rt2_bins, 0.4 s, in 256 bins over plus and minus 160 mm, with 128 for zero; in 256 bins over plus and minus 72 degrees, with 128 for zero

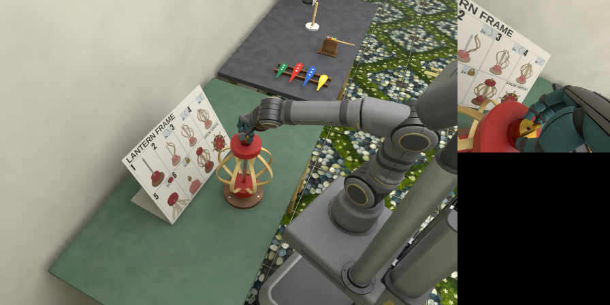R 410 117 303, -1 0 -100, 94 -35 -1, 20, tips 13 24 104, 21 57 105, 5 56 105. Base. Camera -57 639 1066, 46 -44 -77, -69 -72 0

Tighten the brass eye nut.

0 129 128 129 128 128 50 240 128 128 128 128 128 128 128 128 128 128 128 128
